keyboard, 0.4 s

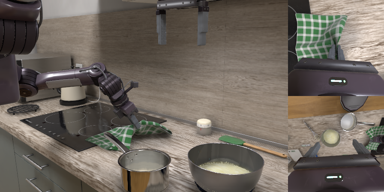R 88 23 699, 0 100 0, -69 0 72, 110. L -41 372 1105, 44 86 28, 51 2 -86, 7. Camera 446, -1 22 97, 100 3 0

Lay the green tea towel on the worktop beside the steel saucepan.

L> d60 f3 s58 i1 e1 l3
